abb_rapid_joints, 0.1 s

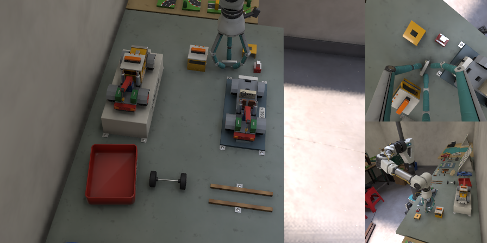R joints 93 52 -115 61 -81 73 77, 603 -445 24, -6 -6 -100, -34 94 -4, 28, tips 0 -20 200, 18 10 199, -17 10 199. Torso joints 363. Camera 372 553 1016, 22 -58 -79, -92 -39 3
MoveAbsJ [92.9,52.5,-115.4,60.8,-80.7,72.5,77.3], vmax, fine, tool0;
g_MoveTo 27.7;
Set_thumb [0.0,-20.4,199.6];
Set_index [17.6,10.4,199.3];
Set_middle [-17.4,9.9,199.1];
Set_torso [362.8];

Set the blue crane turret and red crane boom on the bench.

MoveAbsJ [93.5,52.6,-115.3,61.0,-80.7,73.1,77.3], vmax, fine, tool0;
g_MoveTo 28.0;
Set_thumb [0.0,-20.3,199.6];
Set_index [17.1,10.7,199.2];
Set_middle [-17.8,9.9,199.0];
